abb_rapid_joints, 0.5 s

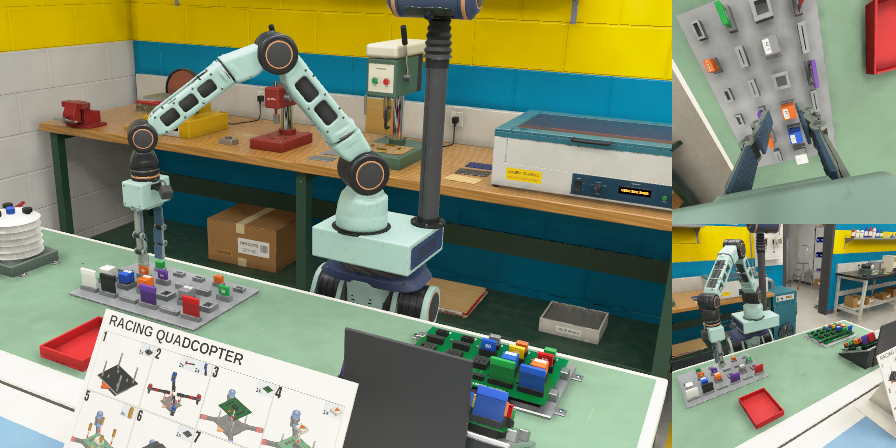R joints 43 32 -1 94 0 55 -135, 408 -357 111, -1 1 -100, 100 2 -1, 42. Torso joints 371. Base. Camera 1628 828 744, -83 -47 -32, -50 87 2
MoveAbsJ [43.0,31.9,-0.6,94.0,0.5,54.7,-134.6], vmax, fine, tool0;
g_MoveTo 42.4;
Set_torso [371.3];
Set_base [0.0,0.0,0.0];

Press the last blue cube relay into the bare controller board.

MoveAbsJ [48.2,41.9,-0.7,79.6,0.4,58.6,-139.9], vmax, fine, tool0;
Set_base [-0.1,0.0,0.0];
